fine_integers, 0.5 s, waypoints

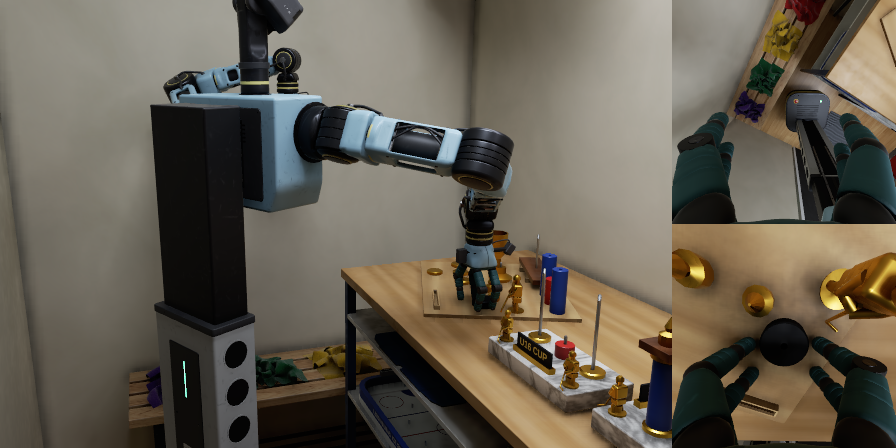R 378 -364 27, 0 0 -100, -48 -88 0, 58, tips 19 -37 131, 19 37 131, -19 37 131, -19 -37 131. L 369 241 343, 0 0 -100, 0 -100 0, 112, tips 19 66 131, 19 -66 131, -19 -66 131, -19 66 131. Base. Camera -836 -1069 534, 71 67 -23, 68 -73 -1
37845,-36393,2703,-30420,7689,-21,5753,1866,-3697,13095,1857,3676,13093,-1857,3694,13061,-1857,-3691,13087,36856,24128,34255,-31414,-15,35,11170,1857,6610,13104,1857,-6606,13105,-1857,-6606,13105,-1857,6614,13101,0,0,0

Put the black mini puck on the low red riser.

37852,-36403,2716,-30420,7692,-34,4164,1866,-2882,13099,1857,2787,13098,-1857,2809,13066,-1857,-2800,13092,36857,24104,34258,-31421,-18,25,11170,1857,6611,13104,1857,-6606,13105,-1857,-6606,13105,-1857,6614,13101,14,7,5
